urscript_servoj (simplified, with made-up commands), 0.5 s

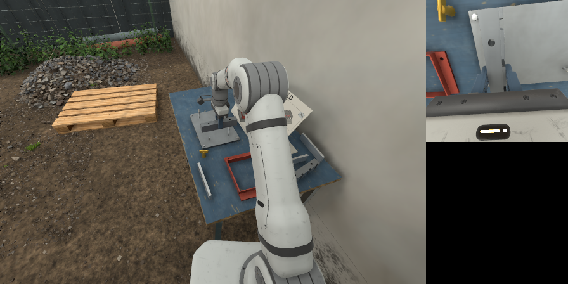R joints -14 42 78 0 59 -97, 677 151 106, 0 0 -100, 94 35 0, 29. Torso joints 493. Base. Head 2 46. Camera 4 153 675, 69 3 -72, 4 -100 0
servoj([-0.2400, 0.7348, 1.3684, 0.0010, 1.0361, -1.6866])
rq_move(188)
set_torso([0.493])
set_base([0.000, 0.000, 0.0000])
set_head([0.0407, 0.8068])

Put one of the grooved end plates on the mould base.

servoj([-0.2433, 0.7309, 1.3963, -0.0101, 1.0106, -1.6819])
rq_move(254)
set_base([0.000, 0.000, 0.0001])
